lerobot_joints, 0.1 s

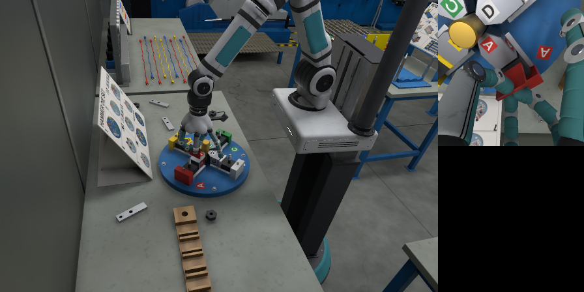R joints -12 20 123 5 34 -41, 493 103 132, 4 6 -100, 66 74 7, 3, tips 0 -8 132, 90 -29 145, 6 8 133, -6 9 133, -89 -29 145. Torso joints 748. Base. Camera 602 956 835, -17 -76 -62, -98 16 8
{"j1.pos": -11.7, "j2.pos": 19.7, "j3.pos": 123.4, "j4.pos": 5.1, "j5.pos": 33.8, "j6.pos": -40.6, "grip.pos": 2, "thumb_x.pos": 0.0, "thumb_y.pos": -8.3, "thumb_z.pos": 132.2, "index_x.pos": 89.6, "index_y.pos": -29.2, "index_z.pos": 145.0, "middle_x.pos": 5.7, "middle_y.pos": 8.5, "middle_z.pos": 133.5, "ring_x.pos": -5.9, "ring_y.pos": 8.6, "ring_z.pos": 132.9, "little_x.pos": -89.0, "little_y.pos": -28.7, "little_z.pos": 144.8, "t1.pos": 747.6, "forward.pos": 0.0, "left.pos": 0.0, "turn_left.pos": 0.0}

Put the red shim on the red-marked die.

{"j1.pos": -11.5, "j2.pos": 20.9, "j3.pos": 123.3, "j4.pos": 4.6, "j5.pos": 32.9, "j6.pos": -42.0, "grip.pos": 0, "thumb_x.pos": 0.0, "thumb_y.pos": 7.4, "thumb_z.pos": 116.7, "index_x.pos": 89.3, "index_y.pos": -29.2, "index_z.pos": 145.1, "middle_x.pos": -4.9, "middle_y.pos": -6.6, "middle_z.pos": 118.4, "ring_x.pos": 3.4, "ring_y.pos": -4.5, "ring_z.pos": 118.3, "little_x.pos": -89.1, "little_y.pos": -28.7, "little_z.pos": 144.7, "t1.pos": 747.7, "forward.pos": 0.0, "left.pos": -0.2, "turn_left.pos": 0.0}
